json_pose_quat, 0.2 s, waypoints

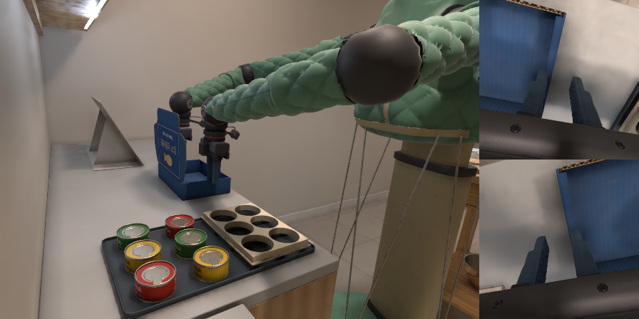R 782 -319 917, 0 1 -100, -25 97 1, 28. L 713 -47 917, 1 -1 -100, -24 97 -1, 28. Base. Camera 904 800 1204, -30 -92 -25, -95 30 5
{"right": {"position": [0.782, -0.319, 0.917], "rotation": [0.002, -0.125, 0.992, 0.005], "gripper": 0.028}, "left": {"position": [0.713, -0.047, 0.917], "rotation": [0.006, -0.122, 0.992, -0.006], "gripper": 0.028}, "base": [0.000, 0.000, 0.000]}

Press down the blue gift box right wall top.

{"right": {"position": [0.783, -0.320, 0.915], "rotation": [-0.001, -0.119, 0.993, 0.001]}, "left": {"position": [0.713, -0.046, 0.914], "rotation": [0.003, -0.123, 0.992, 0.001]}}
